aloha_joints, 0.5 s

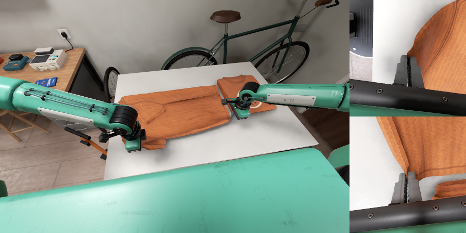R joints 88 70 -117 113 -101 65 -45, 460 -396 41, -4 1 -100, 100 0 -4, 4. L joints 94 33 -116 135 76 -71 14, 350 113 112, -2 1 -100, 100 1 -2, 3. Torso joints 671. Base. Head -9 56. Camera 125 -12 650, 55 -8 -83, -15 -99 0
[1.645, 0.582, -2.027, 2.362, 1.328, -1.239, 0.247, 0.03, 1.535, 1.227, -2.039, 1.975, -1.760, 1.140, -0.783, 0.04, 0.671, 0.000, 0.000, 0.000, -0.151, 0.978]

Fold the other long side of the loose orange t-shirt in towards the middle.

[1.723, 0.617, -1.939, 2.213, 1.587, -1.278, 0.001, 0.05, 1.588, 1.158, -2.052, 1.881, -1.621, 1.220, -0.853, 0.03, 0.670, 0.000, 0.000, 0.000, -0.150, 0.978]
